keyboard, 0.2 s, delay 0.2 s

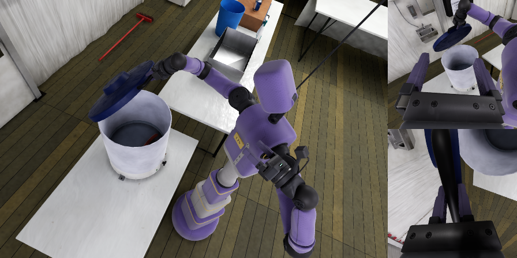R -57 713 722, -60 77 22, 71 64 -30, 16. L 276 531 305, -63 7 78, 75 34 57, 68. Camera 1552, 15 82 55, 98 -18 0

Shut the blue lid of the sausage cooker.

R> d29 f38 s12 e1 l4 x16 L> s1
